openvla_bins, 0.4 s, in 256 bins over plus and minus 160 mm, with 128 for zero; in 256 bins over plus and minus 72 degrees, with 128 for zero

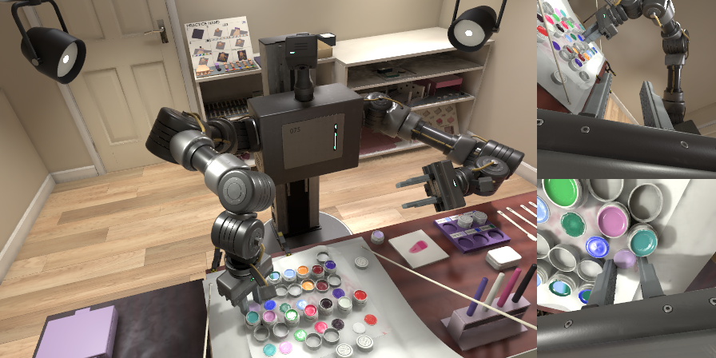R -37 268 694, 8 82 57, -68 46 -57, 27. L 311 36 735, -97 20 -14, -23 -96 17, 37. Base. Camera 623, -8 -82 -57

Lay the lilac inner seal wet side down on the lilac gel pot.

128 128 128 128 128 128 54 128 128 128 128 128 129 86 128 128 128
